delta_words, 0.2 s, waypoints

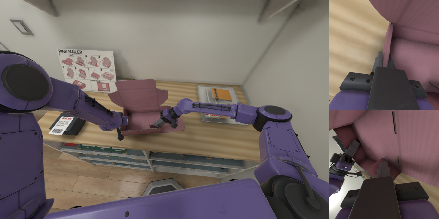R -46 588 341, -73 67 -14, 68 74 -1, 0. L -251 602 378, -4 84 54, 100 0 9, 13. Base. Head -8 52. Camera 1450, 0 79 61, 100 0 0

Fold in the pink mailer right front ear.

R right 46 up 2 away 35 tipaway 3 tipleft 1 L right 0 tipaway 0 close 13 B500500500
